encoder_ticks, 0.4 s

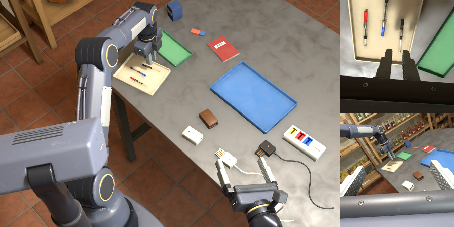R joints -17 10 -17 136 100 59 49, 388 -22 1113, 41 91 -7, 85 -41 -34, 110. L joints 33 45 -3 57 -13 67 82, 513 550 894, 2 -2 -100, 92 39 1, 17. Torso joints 507. Camera -40 -347 2158, 31 45 -84, 79 -62 -4
1860,2163,1854,3591,3180,2724,2603,110,2428,2557,2012,2693,1897,2810,2976,17,507

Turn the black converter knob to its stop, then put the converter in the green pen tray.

1861,2163,1854,3591,3180,2725,2602,110,2433,2599,2020,2681,1869,2786,2984,17,507
